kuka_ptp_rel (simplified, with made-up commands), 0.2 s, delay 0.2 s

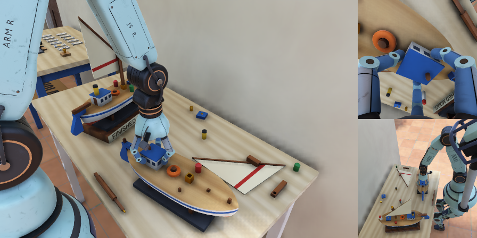R joints -1 12 140 -1 20 -102, 293 2 122, 1 0 -100, -22 97 0, 54, tips 0 -33 146, 32 17 147, -32 17 147. Torso joints 278. Base. Camera 7 -449 614, 53 63 -57, 76 -65 -1

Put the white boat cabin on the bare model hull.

PTP_REL {A1 -0.01, A2 -3.86, A3 -0.50, A4 0.12, A5 4.35, A6 -0.12}
GRIP(72.1)
SET_thumb({thumb_x 0.0, thumb_y -11.4, thumb_z 0.0})
SET_index({index_x 9.0, index_y 6.2, index_z 0.1})
SET_middle({middle_x -8.9, middle_y 6.2, middle_z 0.1})
